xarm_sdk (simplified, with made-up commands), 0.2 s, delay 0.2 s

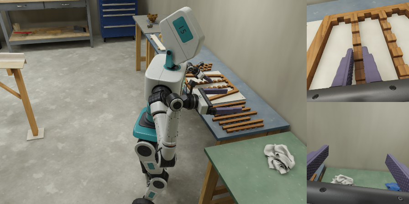R 392 -354 493, 90 43 -7, 43 -90 -1, 128. L 319 605 28, 71 40 -58, 49 -87 0, 19. Base. Camera 257 -1333 1130, -17 79 -58, 97 24 4
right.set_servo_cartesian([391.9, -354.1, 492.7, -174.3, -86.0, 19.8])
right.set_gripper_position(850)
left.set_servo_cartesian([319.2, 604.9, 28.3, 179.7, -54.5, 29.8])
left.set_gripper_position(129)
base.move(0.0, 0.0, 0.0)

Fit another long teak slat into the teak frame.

right.set_servo_cartesian([391.8, -354.0, 492.7, -174.3, -86.0, 19.9])
left.set_servo_cartesian([319.7, 604.8, 21.7, 179.9, -54.7, 29.4])
left.set_gripper_position(229)
base.move(-0.1, 0.0, 0.0)
